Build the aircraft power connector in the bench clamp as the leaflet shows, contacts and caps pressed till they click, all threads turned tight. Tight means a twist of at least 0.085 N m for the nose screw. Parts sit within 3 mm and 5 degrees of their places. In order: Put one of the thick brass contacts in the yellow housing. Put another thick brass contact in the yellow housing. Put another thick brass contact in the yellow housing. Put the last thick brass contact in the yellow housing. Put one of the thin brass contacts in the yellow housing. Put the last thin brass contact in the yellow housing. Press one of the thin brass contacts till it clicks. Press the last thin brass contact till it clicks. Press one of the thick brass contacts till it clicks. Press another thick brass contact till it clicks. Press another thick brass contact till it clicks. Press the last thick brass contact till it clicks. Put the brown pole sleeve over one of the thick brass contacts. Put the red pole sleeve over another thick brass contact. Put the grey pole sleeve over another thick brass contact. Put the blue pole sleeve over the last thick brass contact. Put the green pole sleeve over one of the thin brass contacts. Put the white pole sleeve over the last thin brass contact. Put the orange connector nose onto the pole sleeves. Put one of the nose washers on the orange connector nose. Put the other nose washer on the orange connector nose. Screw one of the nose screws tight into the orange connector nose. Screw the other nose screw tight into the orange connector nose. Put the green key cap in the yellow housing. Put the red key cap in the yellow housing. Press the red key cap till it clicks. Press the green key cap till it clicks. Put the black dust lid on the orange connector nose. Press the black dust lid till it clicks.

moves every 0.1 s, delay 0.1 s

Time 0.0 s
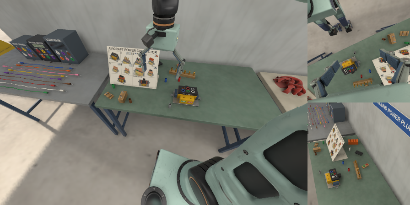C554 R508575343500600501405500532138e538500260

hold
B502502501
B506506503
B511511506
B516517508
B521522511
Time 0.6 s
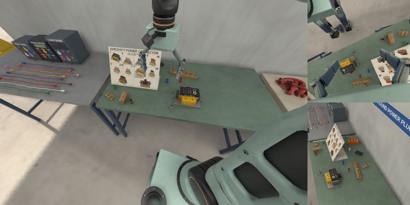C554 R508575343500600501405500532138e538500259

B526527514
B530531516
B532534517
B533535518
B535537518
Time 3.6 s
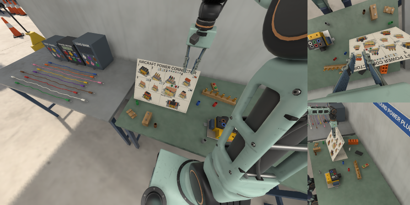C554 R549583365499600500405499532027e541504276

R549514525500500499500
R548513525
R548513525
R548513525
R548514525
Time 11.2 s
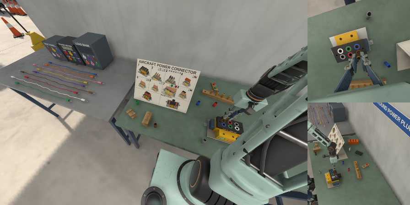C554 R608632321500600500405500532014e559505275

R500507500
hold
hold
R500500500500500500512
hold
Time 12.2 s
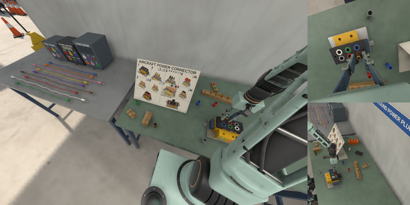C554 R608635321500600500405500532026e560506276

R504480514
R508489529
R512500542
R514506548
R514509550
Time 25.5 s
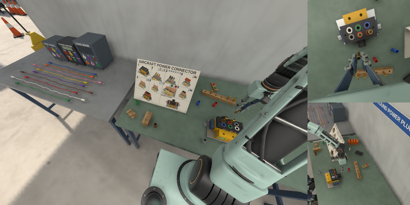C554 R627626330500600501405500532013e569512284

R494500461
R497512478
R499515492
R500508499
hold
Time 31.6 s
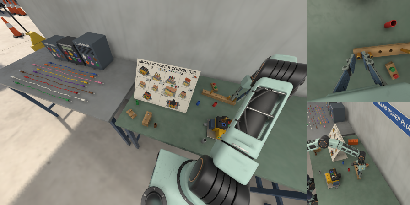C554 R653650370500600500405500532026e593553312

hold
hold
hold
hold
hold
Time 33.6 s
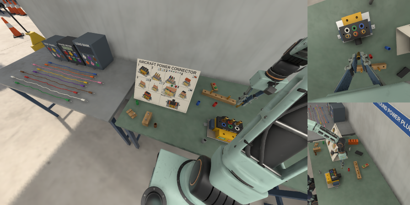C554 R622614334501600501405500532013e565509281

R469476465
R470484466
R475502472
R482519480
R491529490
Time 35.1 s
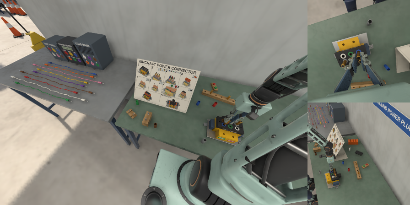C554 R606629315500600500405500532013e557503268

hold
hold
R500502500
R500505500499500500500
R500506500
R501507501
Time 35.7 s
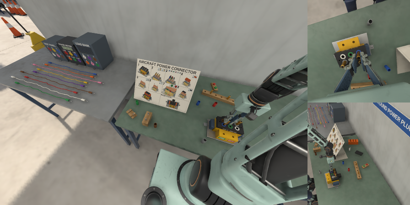C554 R606631315500600499405500532013e557503269

R500509500
R500510500
R500507500
hold
hold
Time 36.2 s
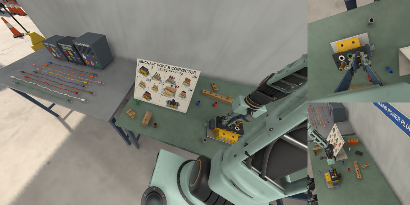C554 R606635315500600499405500532013e559504272

R500500500500500499512
hold
R500500500500500500500
hold
R500498500
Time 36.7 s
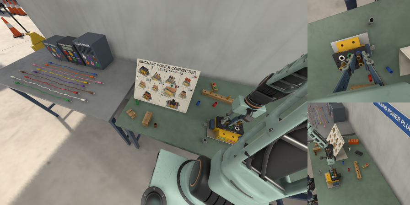C554 R606635315500600499405501532026e559504272

R500488500
R500477502
R501472510
R503474522
R506488537
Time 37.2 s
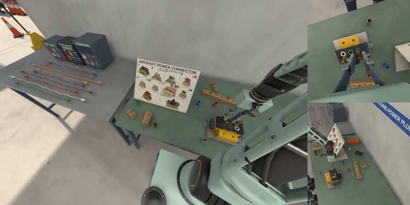C554 R606625318500600499405501532026e556503268

R508504547e510512536
R508512552
R508512553
R508511552501500500500
R508511552
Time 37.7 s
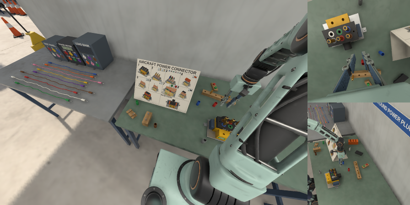C554 R610627343500600498405500532026e561510285

R508511553
R507511551
R508511552
R509511552
R508511551
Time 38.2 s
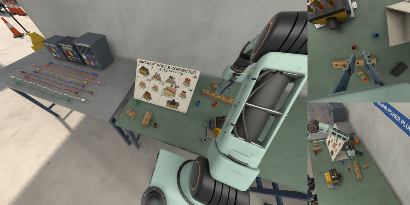C554 R613633372500600499405500532026e568525305

R507511546
R505513533502500500500
R503514519
R502509507
hold
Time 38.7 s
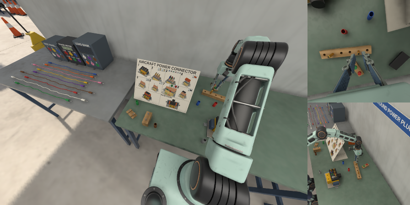C554 R615640390499600499405499532026e573543318

hold
hold
hold
hold
hold
R501508500500500499500
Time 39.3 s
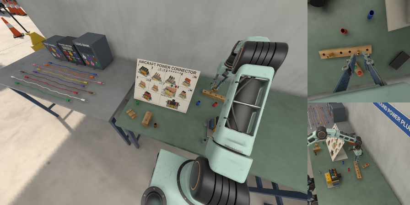C554 R616640390500600500405499532026e573543318

R501515500
R500518499
R500517499
R500516499
R500513500
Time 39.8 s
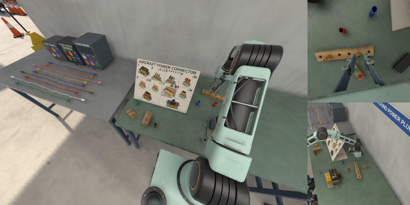C554 R616648389500600500405500532026e573545319

R500507501
hold
R500500500
hold
R500500500500500500474
hold
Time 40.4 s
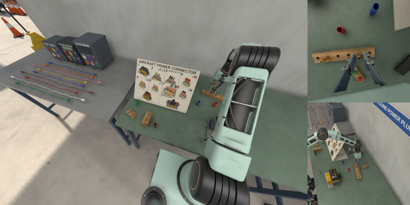C554 R616650390500600500405500532026e573547320

hold
hold
hold
hold
R500499500
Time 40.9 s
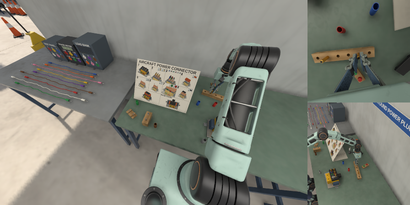C554 R616650390500600500405500532011e573547320

R500491500
R500481498
R500473487
R499471474
R499470461
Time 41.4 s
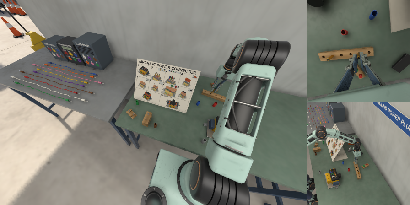C554 R616642386501600500405500532010e572542317

R498471453
R498472451
R498473451
R498473451
R498472450
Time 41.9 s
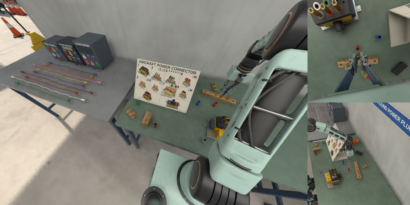C554 R615627361501600501405500532010e567520299

R498472451
R498473451
R498473450
R498473451499500501500
R498476451
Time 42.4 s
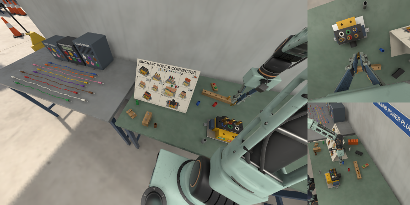C554 R615612334501600501405500532010e560506277

R499483453
R499500460
R499517470
R500528483
R500531493
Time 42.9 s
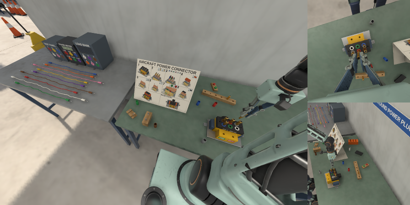C554 R614611313500600500405500532010e555501262

R500531498
R500530500
R500527500
R500522500
R499513500
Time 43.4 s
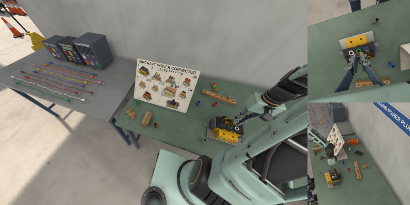C554 R614627312500600500405500532010e559503268

hold
hold
hold
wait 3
R501502500499500499500
R501504500
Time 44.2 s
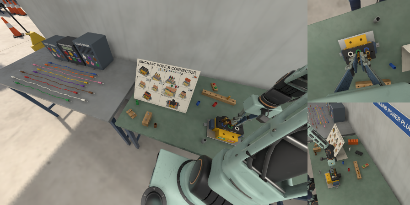C554 R614629312500600500405500532010e560504270

R501503500499500499500
R500502500
R500503500
R500506500
R500509500
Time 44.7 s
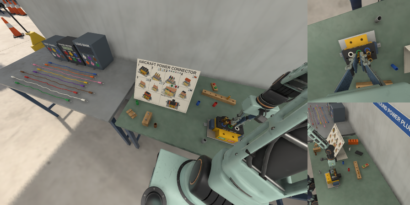C554 R614631312501600499405502532010e561504271

R500511499
R500508499
hold
hold
hold
R500500500500500500515
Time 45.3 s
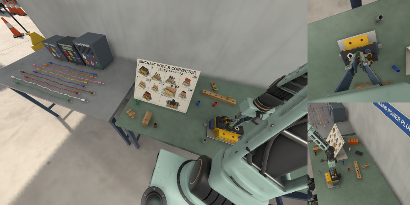C554 R614635312501600499405502532010e562505273

hold
hold
hold
R500493501
R500482501
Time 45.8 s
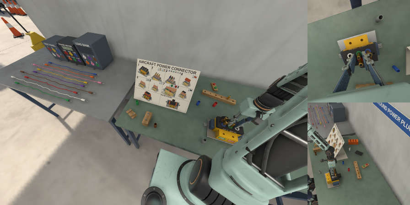C554 R614635312501600499405502532026e562505273

R502474504
R506472512
R512481524
R517496536e511511529
R521508543
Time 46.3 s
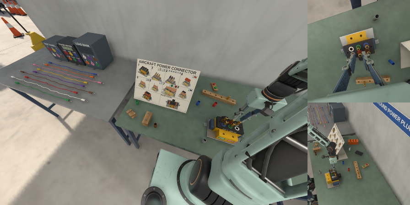C554 R617623317502600499405502532026e560504271

R522512546
R521512545501500500500
R521511544
R522511544
R522511544501500500500
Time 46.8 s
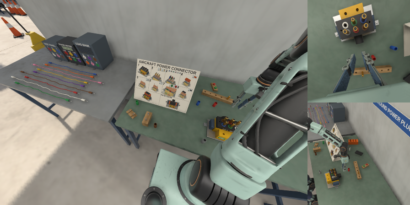C554 R628628341501600498405501532026e570516291

R522511544
R521511545
R520511544502500500500
R520511541
R517512532
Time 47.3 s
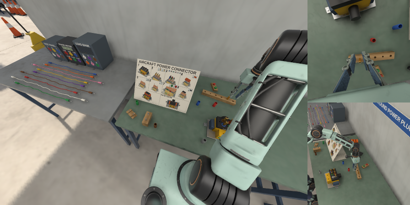C554 R639634365500600499405500532026e581534307

R511514521
R505511510
hold
R500500501
hold
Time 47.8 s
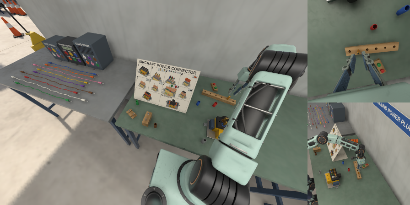C554 R644640375500600500405500532026e586547313

hold
hold
hold
hold
R501509498
R501517497
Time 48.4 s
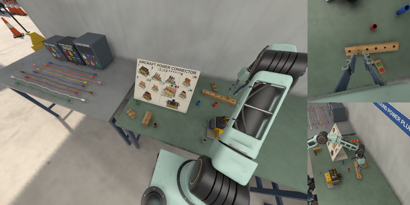C554 R644640376500600500405500532026e586546313

R500520498
R500517500
R500515500
R500513499
R500508499
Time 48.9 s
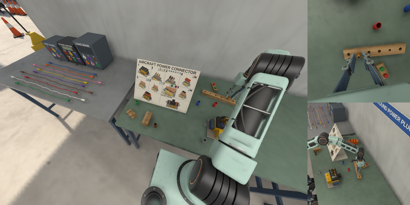C554 R644649375500600500405500532026e587549314

R500502500
hold
hold
R500500500500500500474
hold
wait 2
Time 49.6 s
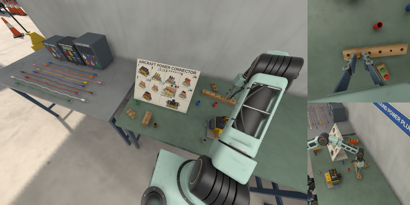C554 R644651375500600500405500532018e587550314

hold
hold
R500498500
R500491500
R499482498
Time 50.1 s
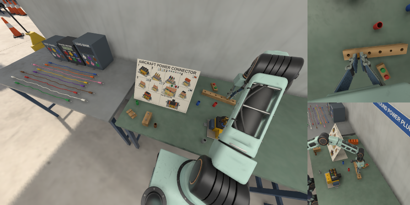C554 R644650375500600500405500532010e587550314

R496474489
R493470478
R489469468
R487470460
R486471457
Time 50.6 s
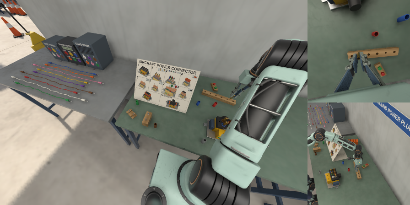C554 R641637366500600501405500532010e583536307

R485472457
R485472458
R486472458
R487472457
R486472457
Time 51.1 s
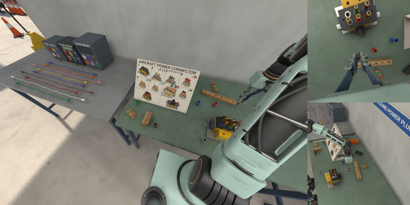C554 R634622343501600501405500532010e573516290

R486472458
R486473458
R486478457
R486486458
R489504468
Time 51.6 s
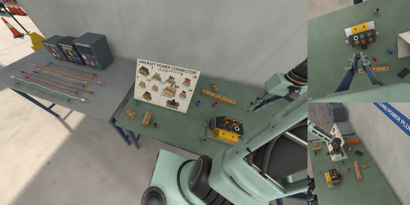C554 R626608320501600501405500532010e561504270

R493521478
R497530489
R499530496
R500529499
R500528500
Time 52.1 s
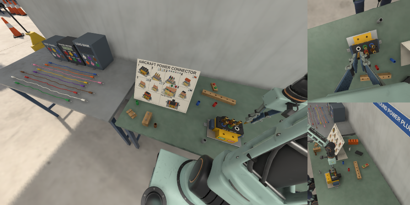C554 R623617309500600500405500532010e560503266

R500525500
R500521500
R500512500
hold
hold
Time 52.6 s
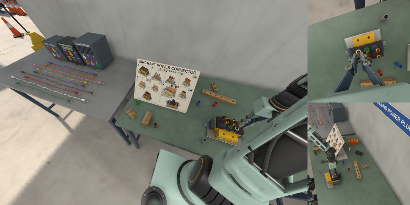C554 R623630309500600500405500532010e564505271

hold
R500500500
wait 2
R500503499
R500505499499500499500
hold
R500501500
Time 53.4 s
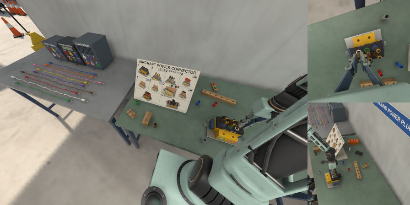C554 R623631309501600500405501532010e564506272

R500503499
R500506499
R500510500
R500511500e503504509
R500507500
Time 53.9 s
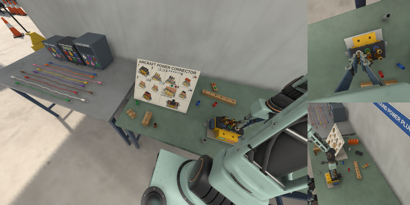C554 R623633309501600499405501532010e566506273

hold
R500500500
hold
R500500500500500500515
hold
